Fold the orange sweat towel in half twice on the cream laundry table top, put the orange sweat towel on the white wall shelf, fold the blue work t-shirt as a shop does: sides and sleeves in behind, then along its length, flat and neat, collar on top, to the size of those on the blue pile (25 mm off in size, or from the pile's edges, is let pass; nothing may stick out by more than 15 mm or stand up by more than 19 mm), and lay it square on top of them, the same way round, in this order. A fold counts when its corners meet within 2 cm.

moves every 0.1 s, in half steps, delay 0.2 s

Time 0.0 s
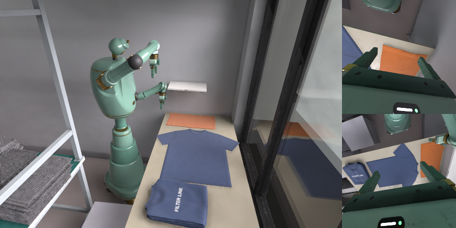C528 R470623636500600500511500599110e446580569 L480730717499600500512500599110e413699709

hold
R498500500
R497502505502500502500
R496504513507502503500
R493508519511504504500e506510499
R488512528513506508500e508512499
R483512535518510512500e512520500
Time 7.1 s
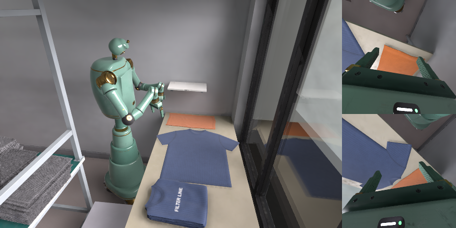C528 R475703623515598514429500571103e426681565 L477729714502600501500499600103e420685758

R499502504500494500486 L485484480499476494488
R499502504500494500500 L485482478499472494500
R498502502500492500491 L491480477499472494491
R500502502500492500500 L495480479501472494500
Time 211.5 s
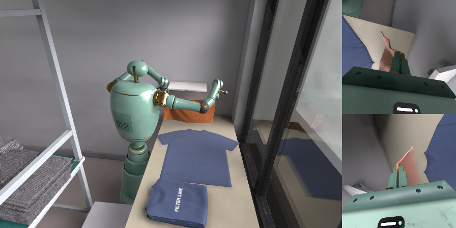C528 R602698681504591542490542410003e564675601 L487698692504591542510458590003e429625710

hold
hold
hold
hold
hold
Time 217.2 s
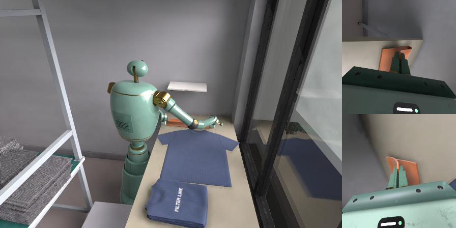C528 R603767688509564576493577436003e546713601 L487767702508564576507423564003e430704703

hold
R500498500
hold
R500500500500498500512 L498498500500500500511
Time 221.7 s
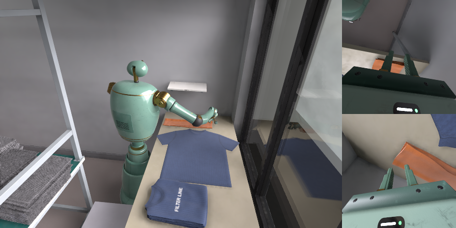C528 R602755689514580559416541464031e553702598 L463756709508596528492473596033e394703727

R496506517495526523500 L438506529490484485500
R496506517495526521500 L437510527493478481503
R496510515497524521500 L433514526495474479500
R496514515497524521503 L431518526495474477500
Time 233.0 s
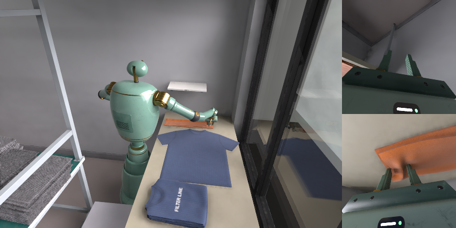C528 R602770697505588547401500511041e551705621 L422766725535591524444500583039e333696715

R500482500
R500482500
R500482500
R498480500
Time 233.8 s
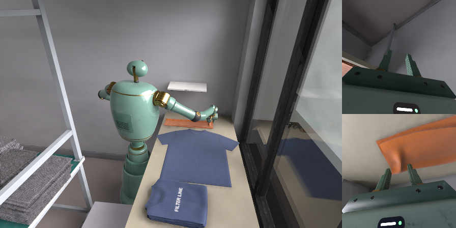C528 R602763697505588547401500510044e552703618 L422766725535591524444500583039e333696715

hold
R498504502500500502500
R498512502501500504500
R498514502501500504500
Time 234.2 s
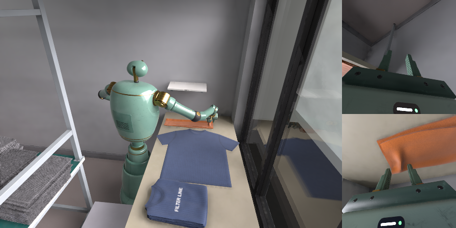C528 R602764697504588547401500510044e552703619 L422766725535591524444500583039e333696715

R498514502501500504500
R500512500501500504500
R500512500501500504500
R500514502501500504500
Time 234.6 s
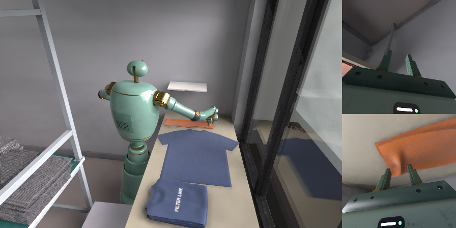C528 R602767698501588547401496510044e551704622 L422766725535591524444500583039e333696715

R500512502501500504500
R500506500
hold
R500500500
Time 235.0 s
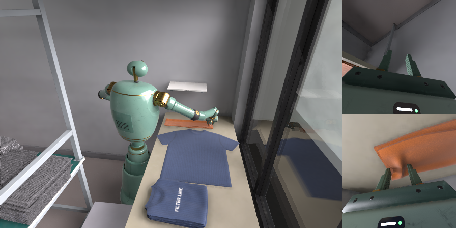C528 R602769698499588547401493510044e551704625 L422766725535591524444500583039e333696715

hold
hold
hold
R500502498
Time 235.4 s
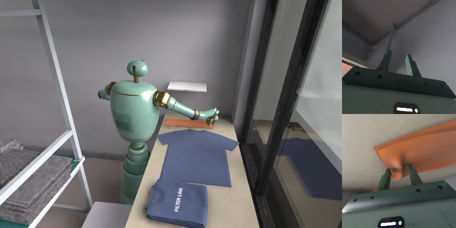C528 R602769698499588547401494510044e551703625 L422766725535591524444500583039e333696715

R500506498
R498506500
R500506500
R500508500
R500508500
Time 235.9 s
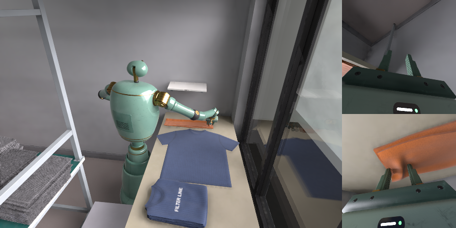C528 R602770698499588547401494510044e550704626 L422766725535591524444500583039e333696715

hold
hold
R500506498
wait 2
R498506498500500500496
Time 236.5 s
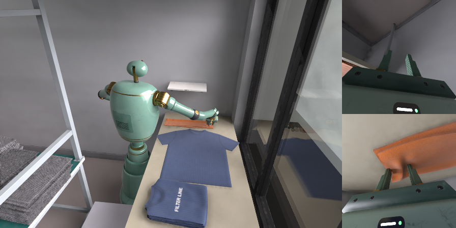C528 R602771698499588548401494510044e550704626 L422766725535591524444500583039e333696715

R496508499
R496508499498500502494
R494508499
R494508499498500500495
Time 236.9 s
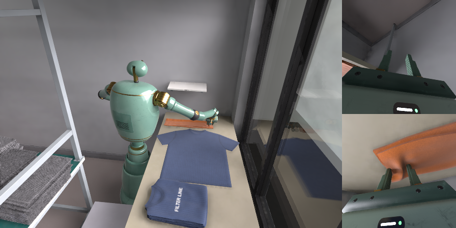C528 R602771698500588548401494510035e550704626 L422766725535591524444500583039e333696715

R494508499
R494508499500500500494
R492508499
R492508499498500502496
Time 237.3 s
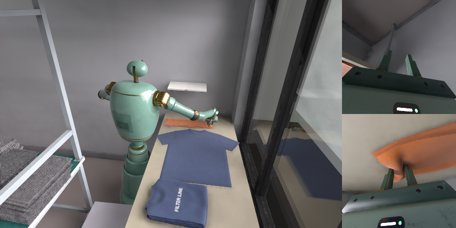C528 R601771698499588548401494510024e550705624 L422766725535591524444500583039e333696715

R492510499
R494510499498500500494
R492508499
R492508499498500500495
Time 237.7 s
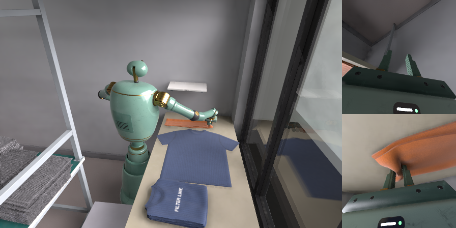C528 R600771698499588548401493511015e550705624 L422766725535591524444500583039e333696715

R492508499
R492510499500500500495
R492510499
R492508499498498502495
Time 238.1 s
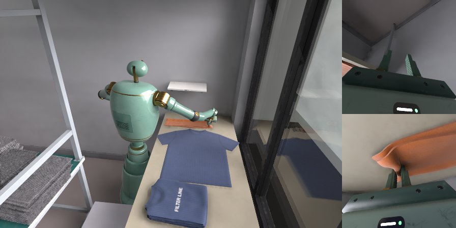C528 R599771699500588548401494511010e550706622 L422766725535591524444500583039e333696715

R492510499498498502495
hold
R494508499
hold
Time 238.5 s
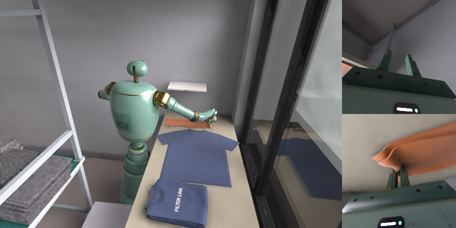C528 R599771699499588548401494510008e550706622 L422766725535591524444500583039e333696715

hold
R496510499
hold
hold
R496508499
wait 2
R496504499498500500500
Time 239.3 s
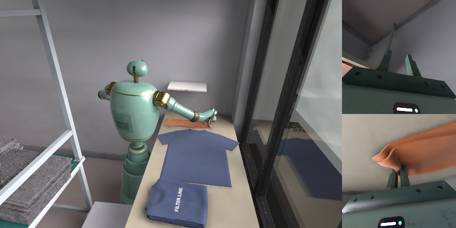C528 R598771699499588548401494510008e550706622 L422766725535591524444500583039e333696715

R494500499498500498500
R492492499
R492484499500500498500
R492476499499500496500
R492474499499500494500
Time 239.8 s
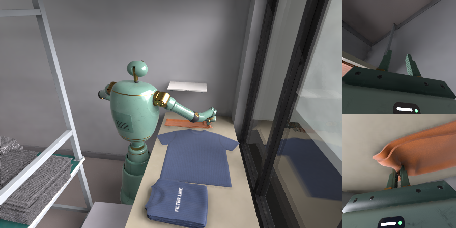C528 R597770699500588547401495511008e550706619 L422766725535591524444500583039e333696715

R492474499
R494476501499500496500
R496482499
R496488499
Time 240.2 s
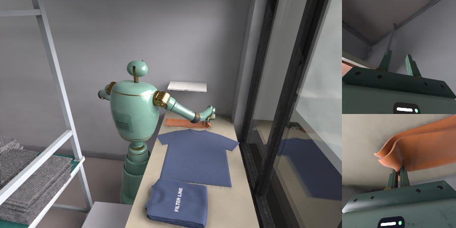C528 R596764699504588547401499511008e552705615 L422766725535591524444500583039e333696715

R498494500500498500500
hold
hold
hold
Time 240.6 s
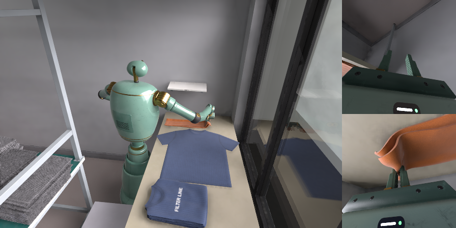C528 R595762699505589546401500511008e552705614 L422766725535591524444500583039e333696715

R494490501500500498500
R486482502
R476470501499500496500
R470462502499500494500
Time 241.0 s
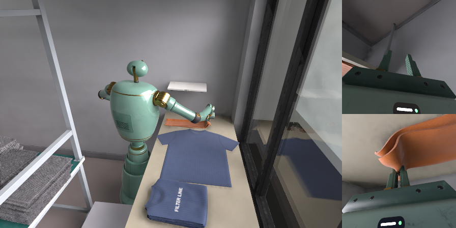C528 R594760699506589546401501511008e552704613 L422766725535591524444500583039e333696715

R462456503499500492500
R456452504499500492500
R452448505499498492500
R450450505499498492500
